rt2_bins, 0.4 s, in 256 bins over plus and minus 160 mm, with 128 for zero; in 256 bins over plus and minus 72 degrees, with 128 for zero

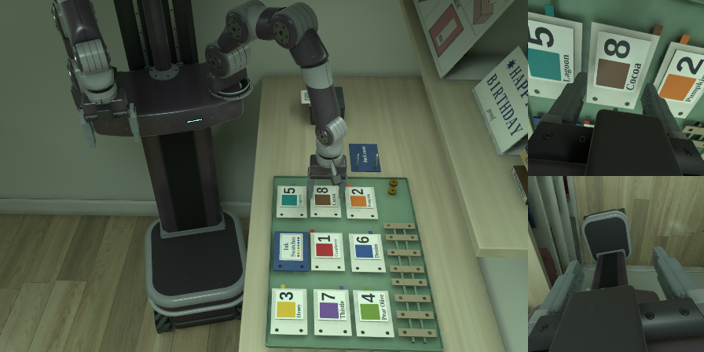R 327 -123 308, 0 0 -100, 0 -100 0, 94. L 366 406 53, -1 -1 -100, 22 98 -1, 74. Base. Camera 1386 78 1122, -72 11 -69, 17 98 -3

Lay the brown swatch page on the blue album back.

0 128 128 128 128 128 128 0 129 128 112 128 128 128 54 128 128 128
